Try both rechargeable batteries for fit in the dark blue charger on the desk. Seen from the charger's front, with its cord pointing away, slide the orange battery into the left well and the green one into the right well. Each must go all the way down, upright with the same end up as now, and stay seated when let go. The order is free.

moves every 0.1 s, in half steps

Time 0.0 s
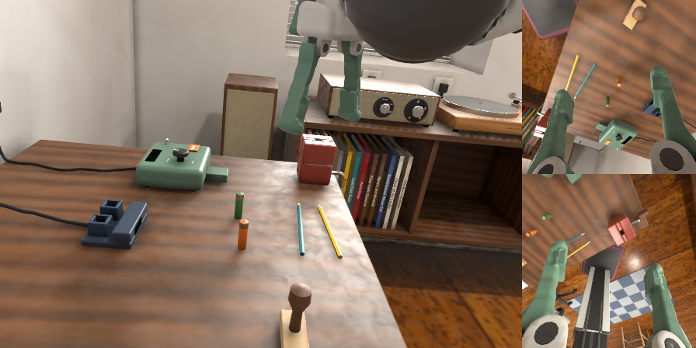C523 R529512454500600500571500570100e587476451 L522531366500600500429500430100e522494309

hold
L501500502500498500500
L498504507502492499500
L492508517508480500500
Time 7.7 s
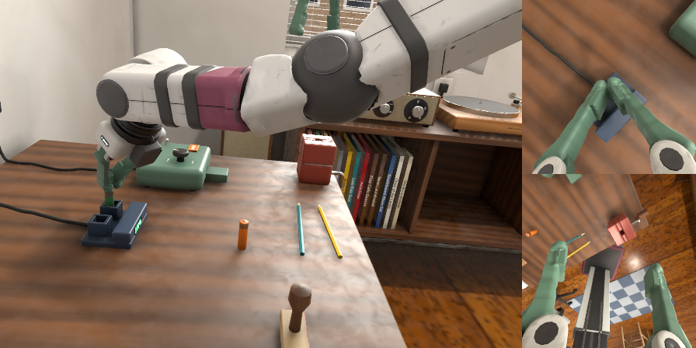C523 R529512454500600500571500570100e587476451 L448571396457585531558500582000e520514347

L541468491500502500500
L564470485500504500500
L584476482500506500500
L596484481500510500500
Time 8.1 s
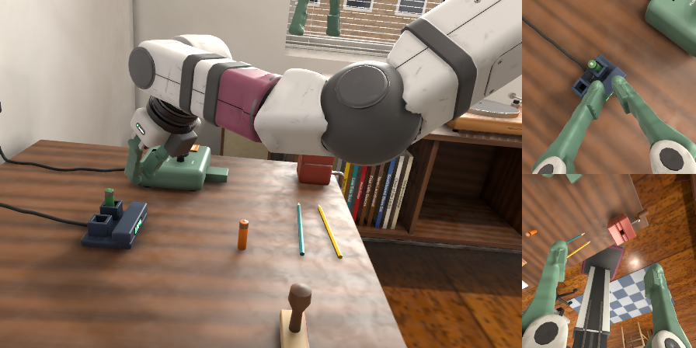C523 R529512454500600500571500570100e587476451 L463565393457585532561501580014e525519333

L600492480499512498500
L600498480501512498500
L598504481501514498500
L596506481499512498500
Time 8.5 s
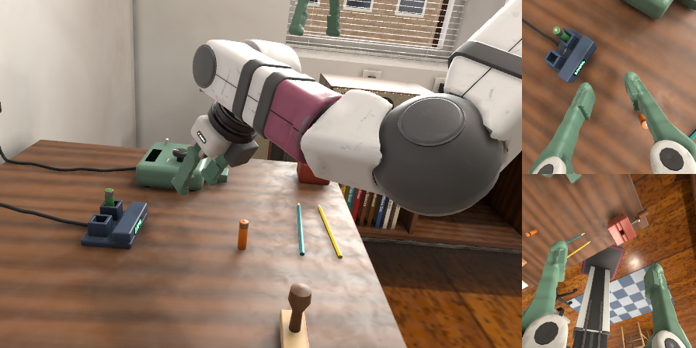C523 R529512454500600500571500570100e587476451 L485565389460585536568501574040e534521318

L591510483499510498500
L580514483499508498500
L559516489
L535516493
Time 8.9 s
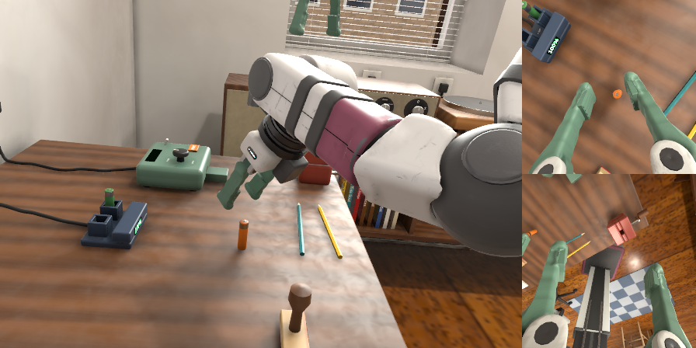C523 R529512454500600500571500570100e587476451 L500568386462585537571501571040e543524310

L516510498
L504504499
L500500500500502500500
L500500500
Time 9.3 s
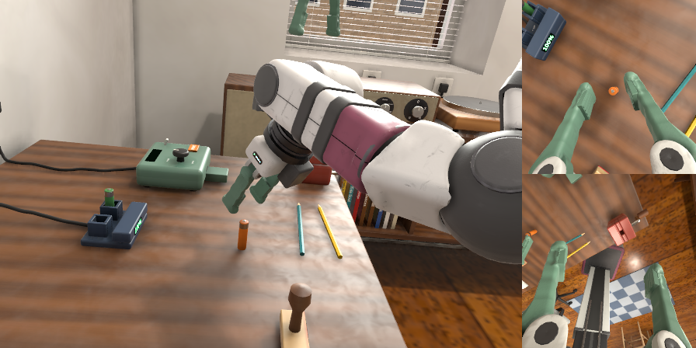C523 R529512454500600500571500570100e587476451 L501569385463585538571500570040e545524309

hold
L500502500500500500492
L500516500
L500532500
L500542500
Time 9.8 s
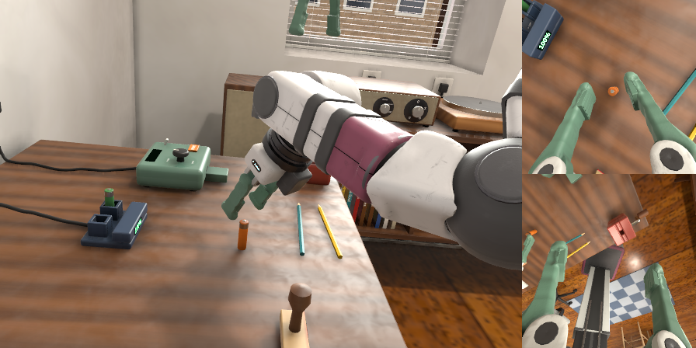C523 R529512454500600500571500570100e587476451 L501572385463585538571500570040e547527310

L499544498
L499532498
L500518500
L500508500
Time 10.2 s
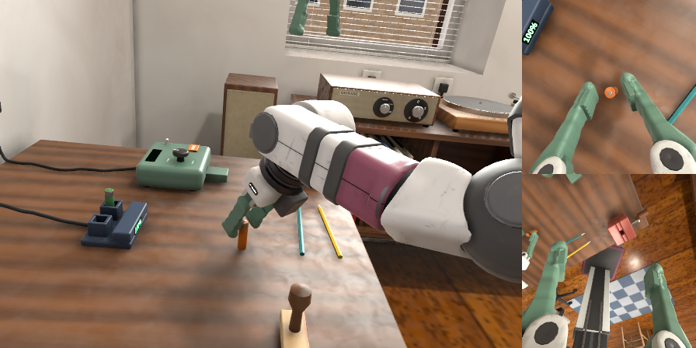C523 R529512454500600500571500570100e587476451 L501580385463585538571500570032e550530312

hold
hold
L501498502499500498468
hold
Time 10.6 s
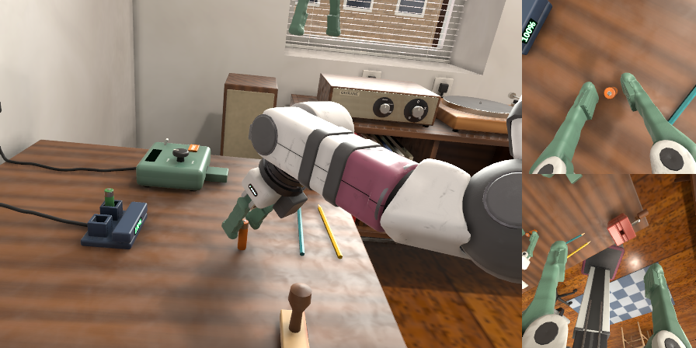C523 R529512454500600500571500570100e587476451 L501580385463585537571500570032e550530312

L500500500
hold
hold
hold
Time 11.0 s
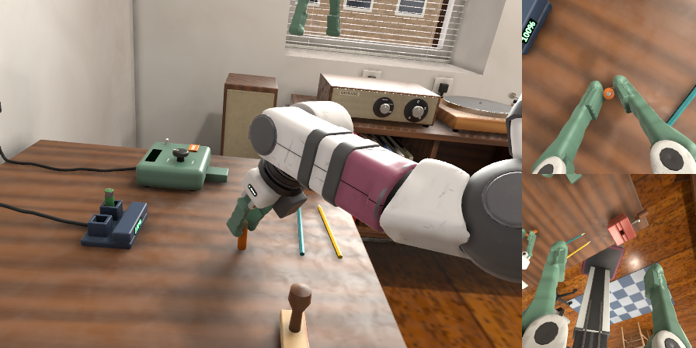C523 R529512454500600500571500570100e587476451 L501580385463585537571500570013e550530312

hold
hold
hold
hold
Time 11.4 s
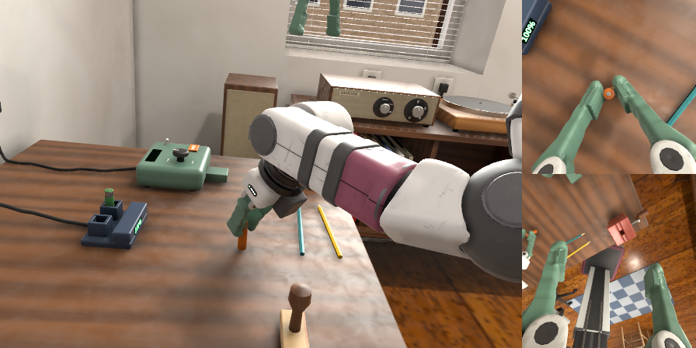C523 R529512454500600500571500570100e587476451 L501580385463585537571500570012e550530312

L498484501
L490466501
L468452498500498500500
L444444498500496500500
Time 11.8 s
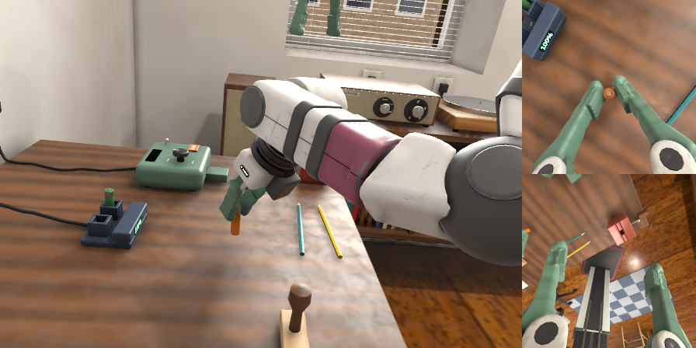C523 R529512454500600500571500570100e587476451 L496572385463585537571500571012e545526311

L421450500500492500500
L407462499500490500500
L400472497501490502500
L396482498501488502500
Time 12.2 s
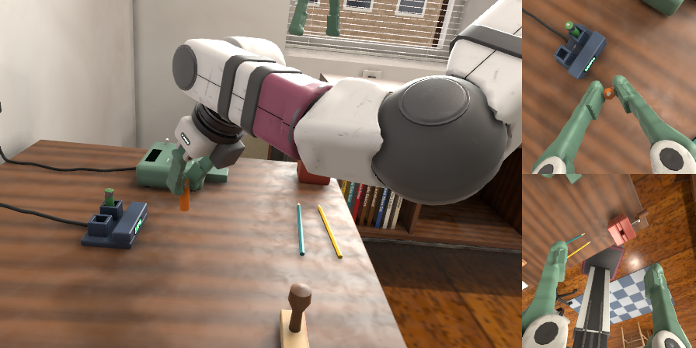C523 R529512454500600500571500570100e587476451 L475564385461585535565499576012e533518316

L396492498501488502500
L396500498501488502500
L404510498499490502500
L415518497499492504500
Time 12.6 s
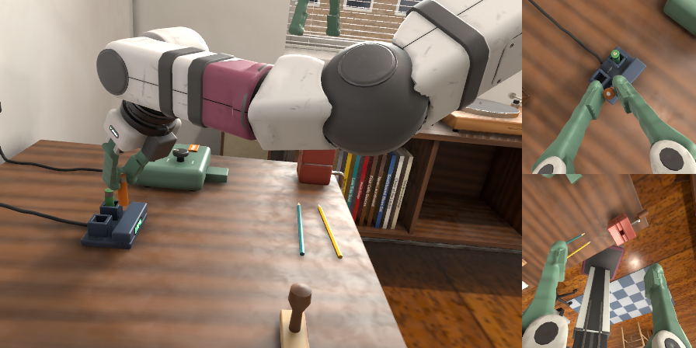C523 R529512454500600500571500570100e587476451 L453565384459585532559499580012e524515328

L442524499
L469524500499498502500
L487516499
hold
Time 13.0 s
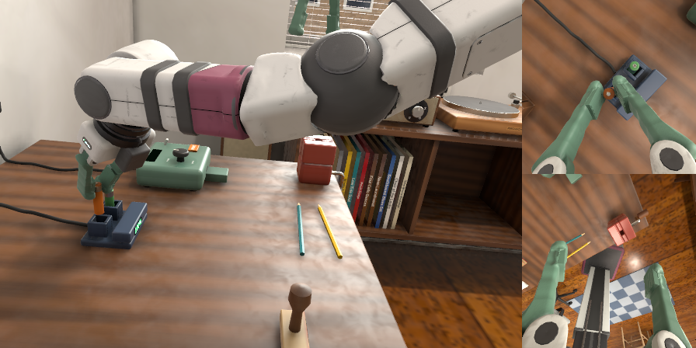C523 R529512454500600500571500570100e587476451 L446569384457585531558500581012e521513336

hold
L502502501
L502506501496500501500
L501508502494500500500
